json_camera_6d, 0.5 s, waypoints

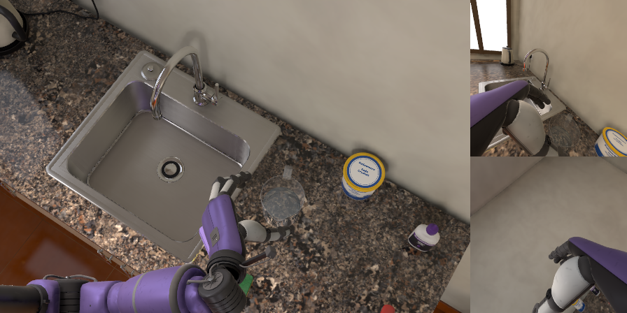R 49 487 1029, -27 -90 34, 93 -34 -15, 168, tips 26 -19 216, 37 182 218, 7 183 219, -22 184 213, -49 181 180. L 71 128 1637, 59 -15 79, 61 73 -32, 150, tips 26 6 218, 42 -170 220, 11 -169 219, -17 -70 115, -38 -68 104. Camera 2668, -2 -38 -93
{"right": {"position": [0.049, 0.487, 1.029], "rotation": [-0.249, -0.271, -0.930, 0.929, -0.338, -0.150], "gripper": 0.168, "thumb": [0.026, -0.019, 0.216], "index": [0.037, 0.182, 0.218], "middle": [0.007, 0.183, 0.219], "ring": [-0.022, 0.184, 0.213], "little": [-0.049, 0.181, 0.180]}, "left": {"position": [0.071, 0.128, 1.637], "rotation": [0.527, -0.672, -0.520, 0.611, 0.725, -0.318], "gripper": 0.150, "thumb": [0.026, 0.006, 0.218], "index": [0.042, -0.170, 0.220], "middle": [0.011, -0.169, 0.219], "ring": [-0.017, -0.070, 0.115], "little": [-0.038, -0.068, 0.104]}}

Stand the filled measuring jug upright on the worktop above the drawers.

{"right": {"position": [0.049, 0.487, 1.029], "rotation": [-0.249, -0.272, -0.929, 0.930, -0.336, -0.151], "gripper": 0.168, "thumb": [0.026, -0.018, 0.216], "index": [0.037, 0.182, 0.218], "middle": [0.007, 0.183, 0.219], "ring": [-0.022, 0.184, 0.213], "little": [-0.049, 0.181, 0.180]}, "left": {"position": [0.050, 0.126, 1.590], "rotation": [0.527, -0.674, -0.517, 0.617, 0.722, -0.312], "gripper": 0.150, "thumb": [0.026, 0.006, 0.218], "index": [0.042, -0.170, 0.220], "middle": [0.011, -0.170, 0.219], "ring": [-0.018, -0.070, 0.115], "little": [-0.037, -0.068, 0.104]}}
